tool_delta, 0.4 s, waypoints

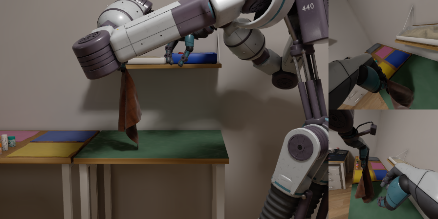R 44 77 1914, -35 92 -16, -77 -19 62, 36, tips 22 30 153, 30 86 155, 6 86 155. L -174 91 1883, 6 99 13, 90 0 -44, 0, tips 21 -49 154, 30 -63 155, 6 -59 154. Base. Camera 1202, 0 14 99, 100 1 0

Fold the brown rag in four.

R500500500500500500501t500500500i500500500m500501500 L500500500t502479493i499515494m500504499 B500499500
